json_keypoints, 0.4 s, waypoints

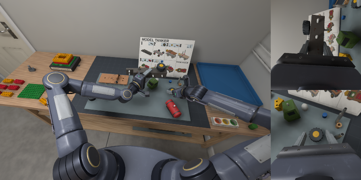R 568 -189 865, 61 35 -71, 50 -87 0, 68. L 577 -13 994, 84 -53 -1, -1 1 -100, 46. Base. Camera 48 9 1501, 61 8 -79, 12 -99 0
{"right": {"points": [494.2, -231.4, 950.4, 545.8, -151.0, 865.6, 589.3, -227.1, 865.2]}, "left": {"points": [475.6, 51.4, 995.0, 576.7, -12.4, 960.4, 577.2, -13.3, 1026.6]}, "base": [0.0, 0.0, 0.000]}

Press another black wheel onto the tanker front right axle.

{"right": {"points": [496.3, -229.7, 943.2, 557.9, -166.7, 858.4, 581.6, -208.1, 858.2]}, "left": {"points": [475.5, 51.4, 995.5, 576.8, -12.5, 966.4, 576.9, -13.1, 1022.7]}, "base": [-0.1, -0.2, 0.000]}
